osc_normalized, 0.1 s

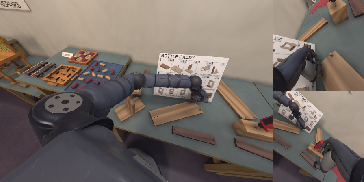R 467 -362 315, 0 0 -100, 87 49 0, 7, tips 18 31 106, 18 62 107, 7 44 74, -10 41 66, -21 39 60. L 638 -45 26, 1 0 -100, -74 67 0, 7, tips 18 -31 106, 18 -63 108, 7 -43 71, -10 -41 61, -22 -40 55. Base. Head 40 51. Camera 109 49 568, 48 41 -77, 64 -77 0

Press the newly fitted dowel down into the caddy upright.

[0.000, 0.000, 0.000, 0.000, 0.000, 0.000, 0.86, 0.000, 0.000, 0.000, 0.000, 0.000, 0.000, 0.000, 0.000, 0.000, 0.000, 0.000, 0.000, 0.000, 0.000, 0.000, 0.009, -0.002, 0.034, 0.000, 0.000, 0.000, 0.87, 0.000, 0.000, 0.000, 0.000, 0.000, 0.000, 0.005, -0.004, 0.006, 0.000, 0.000, 0.000, -0.002, -0.007, 0.003, 0.000, 0.000, 0.000, 0.000, 0.000]
